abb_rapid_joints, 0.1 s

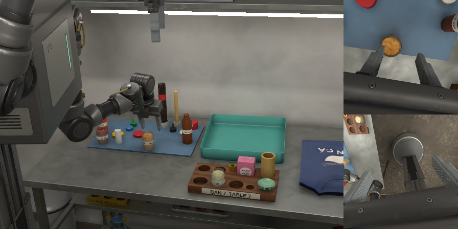R joints 157 -5 -119 99 -37 60 -154, 385 33 657, 0 0 -100, 0 -100 0, 110. L joints -8 7 41 107 27 -95 10, 267 590 113, 7 24 -97, 97 -24 1, 58. Torso joints 923. Base. Camera 531 -1203 1004, -9 90 -42, 100 8 -5
T_ROB_R: MoveAbsJ [157.2,-4.9,-118.9,98.8,-37.5,60.3,-153.9], vmax, fine, tool0;
T_ROB_R: g_MoveTo 110.0;
T_ROB_L: MoveAbsJ [-7.6,6.9,41.4,107.2,26.5,-94.6,10.2], vmax, fine, tool0;
T_ROB_L: g_MoveTo 57.8;
Set_torso [923.2];
Set_base [0.0,0.0,0.0];

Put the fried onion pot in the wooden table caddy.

T_ROB_L: MoveAbsJ [-8.7,6.7,42.6,106.1,27.7,-93.0,11.7], vmax, fine, tool0;
T_ROB_L: g_MoveTo 58.4;
Set_base [0.2,0.0,0.0];
